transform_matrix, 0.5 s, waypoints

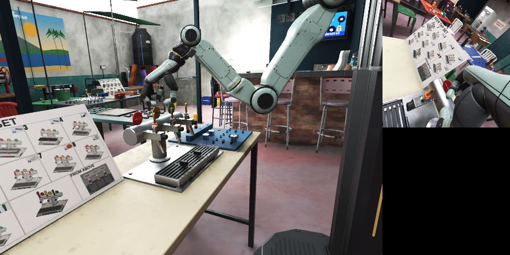R 614 234 1024, -2 -1 -100, 89 45 -2, 11, tips 22 35 129, 23 78 131, 8 53 89, -13 48 79. Base. Camera 261 948 1149, 31 -92 -25, -95 -31 -4
matrix: -0.451 0.893 -0.017 0.614 0.893 0.450 -0.010 0.234 -0.001 -0.019 -1.000 1.024; gripper: 0.011; thumb: 0.022 0.035 0.129; index: 0.023 0.078 0.131; middle: 0.008 0.053 0.089; ring: -0.013 0.048 0.079
base: 0.000 0.000 0.000

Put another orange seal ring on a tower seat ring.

matrix: -0.416 0.909 0.014 0.587 0.909 0.417 -0.017 0.041 -0.022 0.006 -1.000 1.018; thumb: 0.023 0.035 0.129; index: 0.023 0.077 0.131; ring: -0.013 0.048 0.080
